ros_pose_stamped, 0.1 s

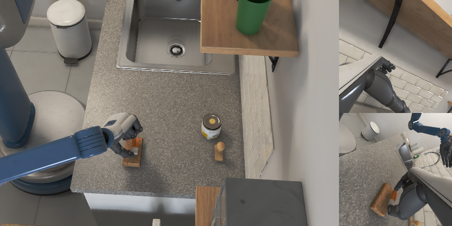R 583 -441 72, 45 0 -90, 1 100 0, 36, tips 21 27 177, 21 105 178, 9 64 89, -14 60 80, -31 59 72. L 797 22 386, 39 -86 -32, -92 -32 -24, 136, tips 21 15 175, 30 -148 177, 6 -149 178, -18 -150 173, -40 -147 146. Camera 727 -1107 1327, -1 54 -84, 100 5 2
right_pose: {position: {x: 0.5825, y: -0.4409, z: 0.0717}, orientation: {x: 0.007, y: 0.973, z: -0.001, w: 0.229}}
right_gripper: {position: 0.0358}
right_thumb: {thumb_x: 0.0211, thumb_y: 0.0272, thumb_z: 0.1767}
right_index: {index_x: 0.0210, index_y: 0.1051, index_z: 0.1783}
right_middle: {middle_x: 0.0088, middle_y: 0.0635, middle_z: 0.0889}
right_ring: {ring_x: -0.0140, ring_y: 0.0601, ring_z: 0.0798}
right_little: {little_x: -0.0310, little_y: 0.0595, little_z: 0.0725}
left_pose: {position: {x: 0.7971, y: 0.0224, z: 0.3863}, orientation: {x: 0.621, y: -0.525, z: 0.525, w: 0.251}}
left_gripper: {position: 0.1363}
left_thumb: {thumb_x: 0.0213, thumb_y: 0.0154, thumb_z: 0.1753}
left_index: {index_x: 0.0299, index_y: -0.1485, index_z: 0.1770}
left_middle: {middle_x: 0.0056, middle_y: -0.1490, middle_z: 0.1779}
left_ring: {ring_x: -0.0178, ring_y: -0.1499, ring_z: 0.1726}
left_little: {little_x: -0.0399, little_y: -0.1470, little_z: 0.1459}

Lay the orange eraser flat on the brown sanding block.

right_pose: {position: {x: 0.5790, y: -0.4432, z: 0.0587}, orientation: {x: 0.007, y: 0.975, z: -0.002, w: 0.223}}
right_gripper: {position: 0.0207}
right_thumb: {thumb_x: 0.0217, thumb_y: 0.0369, thumb_z: 0.1751}
right_index: {index_x: 0.0221, index_y: 0.0948, index_z: 0.1770}
right_middle: {middle_x: 0.0088, middle_y: 0.0636, middle_z: 0.0888}
right_ring: {ring_x: -0.0144, ring_y: 0.0597, ring_z: 0.0801}
right_little: {little_x: -0.0303, little_y: 0.0591, little_z: 0.0729}
left_pose: {position: {x: 0.7975, y: 0.0226, z: 0.3860}, orientation: {x: 0.622, y: -0.524, z: 0.525, w: 0.250}}
